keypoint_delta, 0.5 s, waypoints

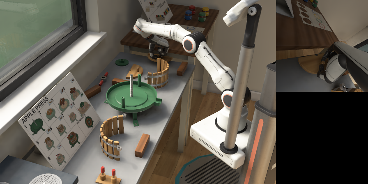R 135 1107 2058, 1 100 0, 91 0 41, 1, tips 24 49 154, 26 80 157, 9 62 90, -14 58 81, -31 59 73. Base. Camera 1148, 0 56 83, 100 0 0

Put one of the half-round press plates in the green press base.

R499484495505499502496499499t501509497i502491495m500502498r500502498l500501499 B500500500
